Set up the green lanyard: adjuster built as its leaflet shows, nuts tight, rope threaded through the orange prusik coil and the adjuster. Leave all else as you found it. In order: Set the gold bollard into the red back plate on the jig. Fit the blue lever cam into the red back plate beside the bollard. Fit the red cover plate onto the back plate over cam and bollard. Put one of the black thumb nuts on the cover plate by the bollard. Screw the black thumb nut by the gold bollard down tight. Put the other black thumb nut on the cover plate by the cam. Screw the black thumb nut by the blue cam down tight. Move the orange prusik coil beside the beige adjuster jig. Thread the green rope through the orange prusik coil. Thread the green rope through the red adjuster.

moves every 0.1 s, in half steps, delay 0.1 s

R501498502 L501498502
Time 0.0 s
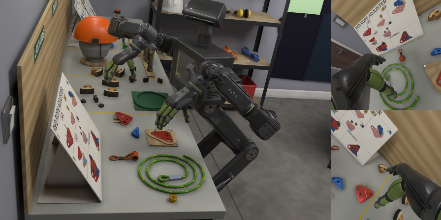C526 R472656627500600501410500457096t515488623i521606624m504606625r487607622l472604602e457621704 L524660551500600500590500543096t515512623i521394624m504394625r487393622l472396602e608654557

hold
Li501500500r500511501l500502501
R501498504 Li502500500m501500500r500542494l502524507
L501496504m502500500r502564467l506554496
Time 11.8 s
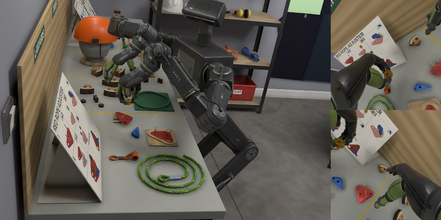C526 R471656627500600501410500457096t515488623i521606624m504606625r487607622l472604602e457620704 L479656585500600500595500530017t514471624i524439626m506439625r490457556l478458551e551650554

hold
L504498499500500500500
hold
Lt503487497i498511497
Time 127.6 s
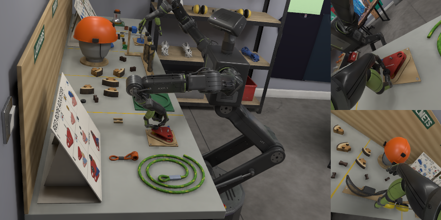C526 R495646791500600500400500500096t515488623i521606624m504606625r487607622l472604602e550641847 L511695600499600500411499455013t519471607i517430608m506455563r490457555l478458551e559637602

Lt499504500i500500499m500501505r500502504l500502504
Lt498503500m500502507r500501503l500501503
Lm500502508r500502507l501502506
L502496501t499502499m500500506r500501504
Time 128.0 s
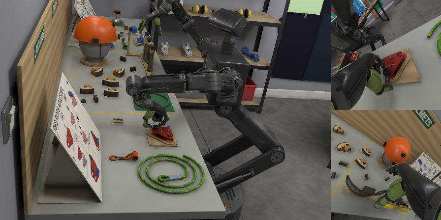C526 R495646791500600500400500500096t515488623i521606624m504606625r487607622l472604602e550641847 L511695600500600500411499455016t517475607i517430607m506458569r490459559l478460554e559637602

L500494503500486500500m500499504l500500503
L500494500500446500500t500501500m500499503r500500502l500500502e518522483
L501496496501410498500r500500502l500500502e538542469
L504498495501392498500r500500502
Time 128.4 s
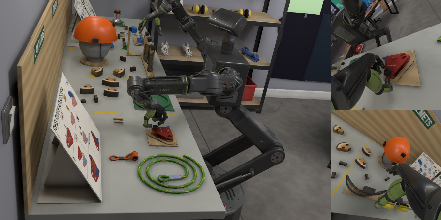C526 R494646791500600500400500500096t515488623i521606624m504606625r487607622l472604602e550641847 L510694600500600499433499426018t517476606i517430607m506457574r490460564l478460558e562642599

L504498495501390498500r500500502
L504496498501390498500r500500502e587542463
L504496498501390498500
L504498498501390498500
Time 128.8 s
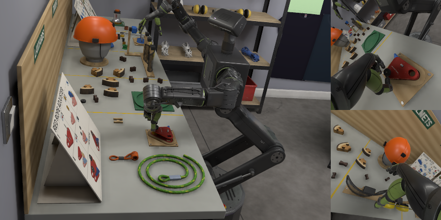C526 R495646791500600500400500500096t515488623i521606624m504606625r487607622l472604602e550641847 L511695599501600499508499400018t517476607i517430607m506457574r490460566l478460559e580650592

L504498501500390500500
L504498501500390500500
L503498502500390500500
L503498502501394498500
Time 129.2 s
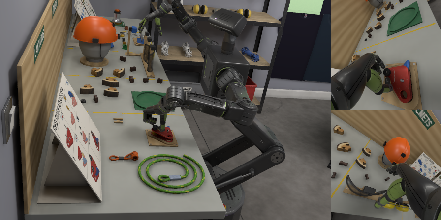C526 R495646791500600500400500500096t515488623i521606624m504606625r487607622l472604602e550641847 L511695599501600499578499437018t517476607i517430607m506457574r490460566l478460559e600663590

L502498504501394498500
L500500503500396497500e535528506
L500500503498398499500
L498500503498400499500
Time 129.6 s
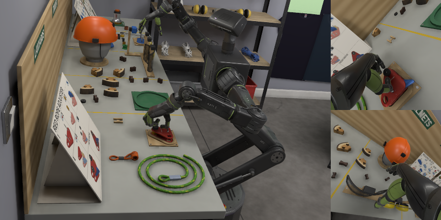C526 R495646791500600500400500500096t515488623i521606624m504606625r487607622l472604602e550641847 L512694599501600499600499508018t517476607i517430607m506457574r490460566l478460559e608668591

L500502503500398497500
L500500503500396497500
L500498503498392499500
L498498503498388499500
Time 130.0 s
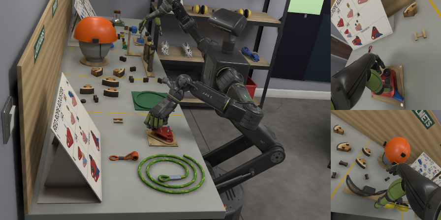C526 R495646791500600500400500500096t515488623i521606624m504606625r487607622l472604602e550641847 L512694600500600500567500574018t517476607i517430607m506457574r490460566l478460559e599661590

L498500503500388497500e400434508
L499500504501388496500
L500496503498388496500e403440523
L499498504499390494500e409434532
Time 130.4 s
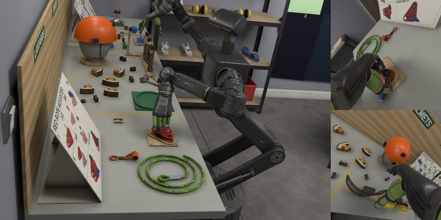C526 R495646791500600500400500500096t515488623i521606624m504606625r487607622l472604602e550641847 L512695600499600500491500600018t517476607i517430607m506457574r490460566l478460559e579649592

L498496503501390496500
L498494503500390497500
L498496503500390497500t500497500i500502501
L499498502500422497500t500495500i500505501
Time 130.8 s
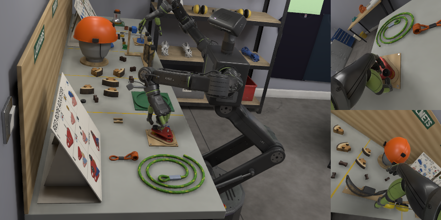C526 R495646791500600500400500500096t515488623i521606624m504606625r487607622l472604602e550641847 L511695601500600500421500562017t517476607i517430608m506457574r490460566l478460559e564636600

L500502500500466500500e485486514
L503502500i500501500
hold
Lt500499500
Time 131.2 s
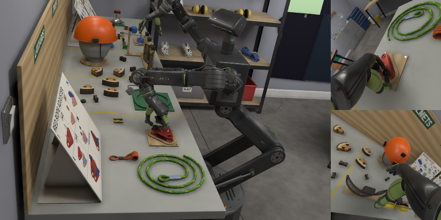C526 R495646791500600500400500500096t515488623i521606624m504606625r487607622l472604602e550641847 L511695600500600500413500549012t517471607i517433608m506457574r490460566l478460559e562634602

L500500500500502500500t500502499i500502499
L502500501500532500500t500499499i501505498m500500499r500500499
L503500500500576500500t500499499m500500498r500500498l501500499
L504500498500602503500t500498499i501505498e554506475
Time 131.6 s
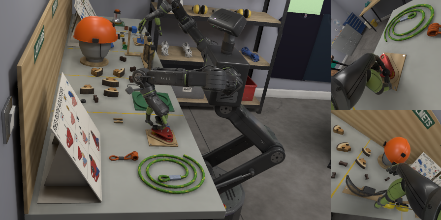C526 R495646791500600500400500500096t515488623i521606624m504606625r487607622l472604602e550641847 L511695600500600500428500570011t517471606i517434607m506457573r490460565l479460559e565634600

L503500500500610503500t500498499i501505499m500500498r500500498l500500498
L501500498502612501500t500498499m500500498r500500498e578558459
L501500498500612500500t500497499e585590456
L500500497500612503500i501506498l500500499
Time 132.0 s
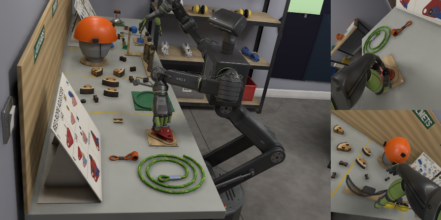C526 R495646791500600500400500500096t515488623i521606624m504606625r487607622l472604602e550641847 L512695600501600501502499600009t517470605i518435607m506457571r490460563l478460557e581645592

L500500497500610503500t501496499i501507498m500500499r500499499
L500500497500610503500t501495498i501508497
L500500497500612503500t501494498m500500499
L500500497499608504500t501493498i502509497r500500499l501500499
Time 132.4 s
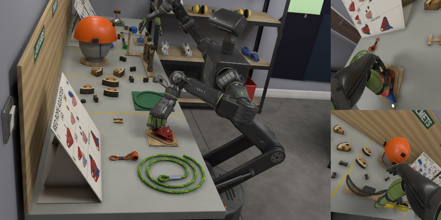C526 R495646791500600500400500500096t515488623i521606624m504606625r487607622l472604602e550641847 L512695600501600501574499567009t518470606i518435608m506457570r490459562l478460556e600663590

L500500497499604504500
L498500499500602503500t501491497i502510496m500500499
L498500499500600503500
L498498499500602503500t501489496i502512495m500499498r499499499l500499499
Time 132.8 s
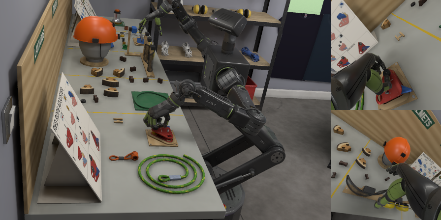C526 R495646791500600500400500500096t515488623i521606624m504606625r487607622l472604602e550641847 L512695599501600500600499498009t518470606i518436608m506457569r490459561l479460555e607670591

L498498499500604503500i502512494r499499498
L498498499500606503500t501488495i502513494m500500498l500499499
L498498499500606503500t501487494i502513493l500500499
L498498499502608501500i502514493m500500498r500500498l500500499
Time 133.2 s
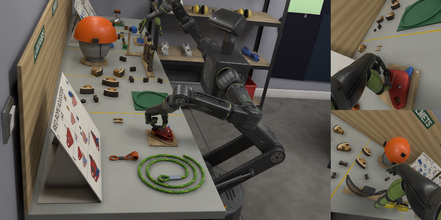C526 R495646791500600500400500500096t515488623i521606624m504606625r487607622l472604602e550641847 L511695599500600499570499429009t518470607i518436609m506456567r490458560l478459554e598661590

L498496499500610500500t501486494i502515492l500500498
L499496502499612502500t501486493i502516491m500499498r500499498
L499498502499612502500t501485492l500499499
L499500502500610500500t501484492m500500498r500499499l500499499
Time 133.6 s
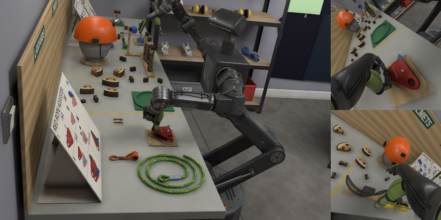C526 R495646791500600500400500500096t515488623i521606624m504606625r487607622l472604602e550641847 L511695599499600499497499400010t518470607i517436608m506455565r490458558l478459552e578650592

L500500503500610500500r500499499
L499500504497608500500e421464536
L499500504497600500500t501485492m500499499r500500499l501500499e437442541
L499500504498592499500r500500499e452438541
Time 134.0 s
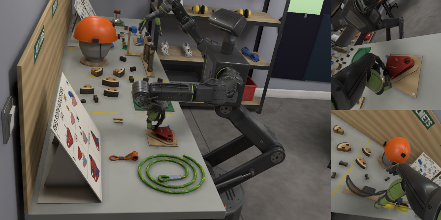C526 R495646791500600500400500500096t515488623i521606624m504606625r487607622l472604602e550641846 L511695600499600500428499431009t518470607i517436608m506455563r490457557l478458552e562642599

L499500502498564499500
L497498500498528499500e485482514
L498500499t500484492
hold
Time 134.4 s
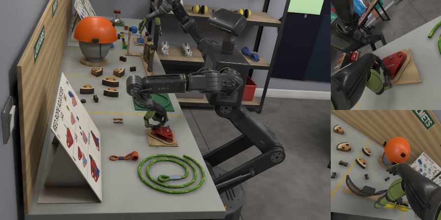C526 R495646791500600500400500500096t515488623i521606624m504606625r487607622l472604602e550641847 L511695600500600500411500454010t518470607i517436608m506455563r490457556l478458551e559637602

hold
L500498500500500500500
hold
hold
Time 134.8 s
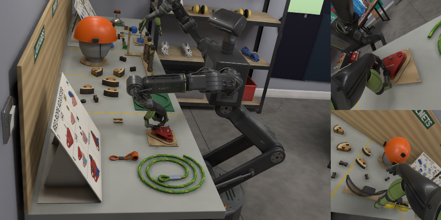C526 R495646791500600500400500500096t515488623i521606624m504606625r487607622l472604602e550641847 L511695600499600501411500455010t518470607i517436608m506455563r490457556l478458551e559637602

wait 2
Lt500492496i501509496
L497498500498500499500t500500501i500501500
Lt500502500i500498500
Lt500505502i500496500
Lt499507501i499495500m500501503r500501502l500501501
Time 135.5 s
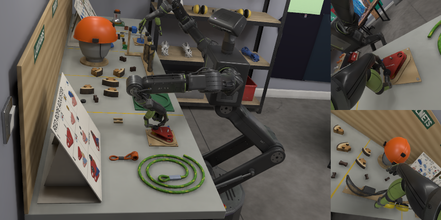C526 R495646791500600500400500500096t515488623i521606624m504606625r487607622l472604602e550641847 L511695600499600501411500455011t518471607i517434608m506455563r490457556l478458551e559637602

L500500500t499505499i499495499m500501506r500500504l501503503
Lt499502498r500501503l500502505
Li500500499m500500506r500502506
Li500501500m500500505r500502505l500500502
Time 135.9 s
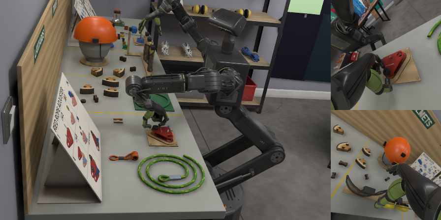C526 R495646791500600500400500500096t515488623i521606624m504606625r487607622l472604602e550641847 L510695600500600500411500455019t517476606i517429607m506456569r490459560l478461555e558637603

L504494501m500501505r500501505l501500502
L503494500498476499500r500500502
L501494498498432499500r500500502l500500502e525532476
L501496496500402500500l500500502
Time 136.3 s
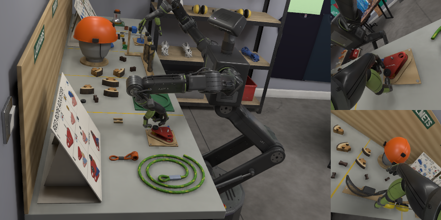C526 R494646791500600500400500500096t515488623i521606624m504606625r487607622l472604602e550641847 L510695600500600499423499436018t517476606i517430608m506457574r490460565l479461557e561640601

L504498495501392498500e567548460
L504496495501390498500l500500502
L505498496501390498500
L503496500500390500500
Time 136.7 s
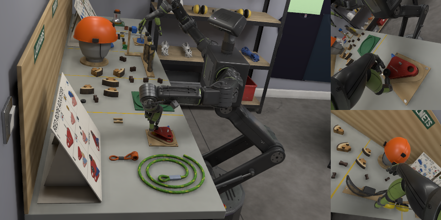C526 R495646791500600500400500500096t515488623i521606624m504606625r487607622l472604602e550641847 L511695599501600499493499400018t517476606i517430608m506457574r490460566l478461560e576649593

L503496500500390500500
L504498501500390500500
L504500501500390500500
L503498502500392500500
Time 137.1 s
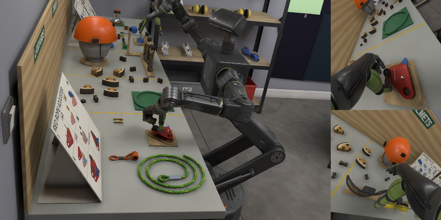C526 R495646791500600500400500500096t515488623i521606624m504606625r487607622l472604602e550641847 L511695599501600499568498427018t517476606i517430608m506457574r490460566l478461560e597660590

L502498504500392500500
L500500503501394498500
L500500503501398498500e528526506
L500500503500400500500
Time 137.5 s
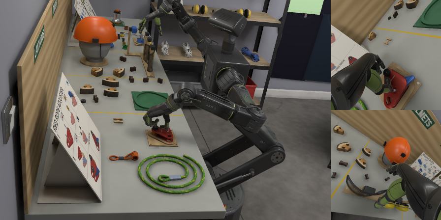C526 R495646791500600500400500500096t515488623i521606624m504606625r487607622l472604602e550641847 L512695599501600500600499495018t517476606i517430608m506457574r490460566l478461560e607668591

L499498504498398499500
L500500503500398497500
L499500502500394497500
L500500503500390497500
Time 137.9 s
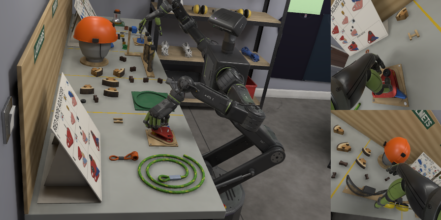C526 R495646791500600500400500500096t515488623i521606624m504606625r487607622l472604602e550641847 L512695600500600500583500556018t517476606i517430608m506457574r490460566l478461560e605666590

L499498504500388497500
L498498503500388497500e397432511
L498498503498390496500
L500496503498390496500e406440525
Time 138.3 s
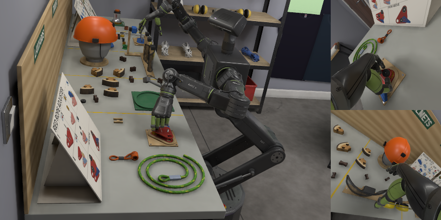C526 R495646791500600500400500500096t515488623i521606624m504606625r487607622l472604602e550641847 L511695600499600500506500600018t517476606i517430608m506457574r490460566l478461560e582651591

L499500504501388496500e412434534
L499498504501388496500
L498494503500390497500
L498494503500398497500t501495500i501505500
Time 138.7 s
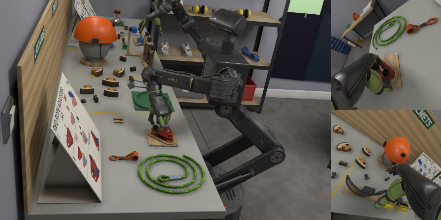C526 R495646791500600500400500500096t515488623i521606624m504606625r487607622l472604602e550641847 L511695601499600500431500573018t517476606i517430608m506457574r490460566l478461560e566638599

L499498502500434497500e466472525
L500502500500476500500i501505500
Lt500498500i500499500
L502500501
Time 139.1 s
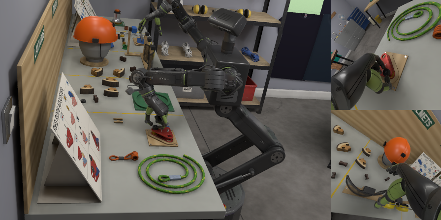C526 R495646791500600500400500500096t515488623i521606624m504606625r487607622l472604602e550641847 L511695601500600499413500549011t518471606i518433607m506457574r490460566l478461560e562634602

Lt500499500
L500500500500508500500t500498500
L503500500500546500500t500497500
L504500498502586501500t500497500e543498482
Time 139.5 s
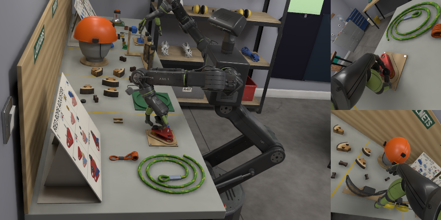C526 R494646791500600500400500500096t515488623i521606624m504606625r487607622l472604602e550641847 L511695601500600500421500561010t518469606i517431608m506457574r490460566l478461560e563635601

L504498498500606503500t500501500i500501500
L504500498499610502500t500494497i501509497m500500499r500500499l501500498
L504500498499610502500t502486492i503516492m500500497r500500497e581564458
L504500498500610500500t502479489i504520489l501500497e589596457
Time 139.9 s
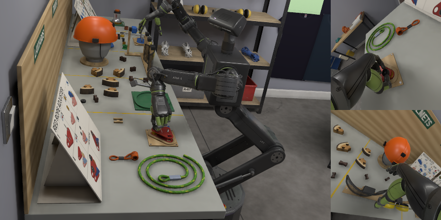C526 R495646791500600499400500500096t515488623i521606624m504606625r487607622l472604602e550641847 L511695601500600500489500599009t518469606i517433607m506457573r490460565l479461558e578641594

L502500497502608501500m500500497r500500497
L502500494500608503500t502479488i504521489m500500497r500500497l501500497
L501500496500610503500m500500497r500500497
L499500494499610502500m500500497r500500497l500500498
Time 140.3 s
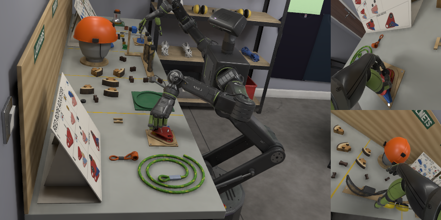C526 R495646791500600499400500500096t515488623i521606624m504606625r487607622l472604602e550641847 L512695600500600500564500577009t519469607i517434608m506457569r490460561l479461555e598661590

L498500496500606503500m500500497r500500497l500500498
L498500496500602503500
L498500496502600501500t500478487i504520488m500500497r500499498l500499498
L497498498502602501500
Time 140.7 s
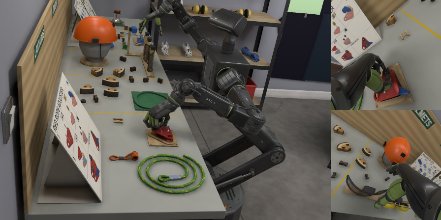C526 R495646791500600500400500500096t515488623i521606624m504606625r487607622l472604602e550641847 L512695599501600499599499511008t520468607i518434608m506457566r490460558l479461553e607670591

L497498498503602502500
L496498499503604502500t500479487m500499498r499499498l500499499
L496496499503606502500
L494496501502608501500
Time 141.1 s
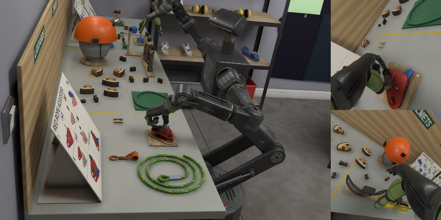C526 R495646791500600500400500500096t515488623i521606624m504606625r487607622l472604602e550641847 L512696599501600499579499439009t519468607i520433608m506456563r490459557l478459552e601664590

L494496501500610503500m500499500r500498499l500499499
L496494502502610501500
L498494503502610501500
L496496505502610501500
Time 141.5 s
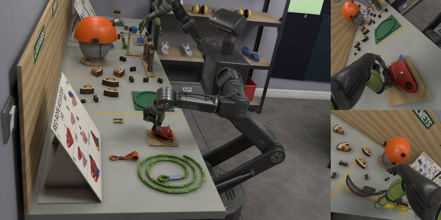C526 R495646791500600500400500500096t515488623i521606624m504606625r487607622l472604602e550641847 L511696599499600499511499401009t519468607i520433608m506455563r490457556l478458551e582652591

L496498505500610500500
L498498506500610500500t502480488i502520488e408470533
L497498508500606500500e424456538
L498496509498598499500e439438542
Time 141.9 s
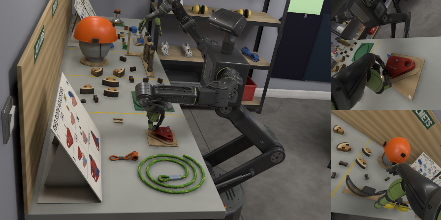C526 R495646791500600500400500500096t515488623i521606624m504606625r487607622l472604602e550641847 L511696599499600500436499423009t520468607i517433608m506455563r490457556l478458551e564645597

L500496507498584499500e457442538
L501496506500552497500t499481489
L500496503
hold
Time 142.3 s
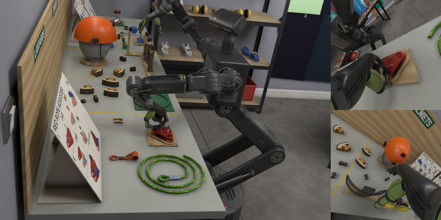C526 R495646791500600500400500500096t515488623i521606624m504606625r487607622l472604602e550641847 L511696600500600500411500455009t520468607i517433608m506455563r490457556l478458551e559638602

L500496503500500500500t499483490i504518489
Lt498487493i503514492m500500499r500499499
Lt498492496i501509495
Lt500497499i500503499r500500499
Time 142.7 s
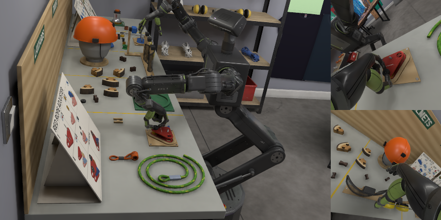C526 R495646791500600500400500500096t515488623i521606624m504606625r487607622l472604602e550641847 L511696600500600500411500455009t519468607i518433608m506455562r490456555l478458551e559638602

Lt501501500i499499500m500500501r500501500
Lt501504501i499497500m500500501
Lt500505500i499495500
hold
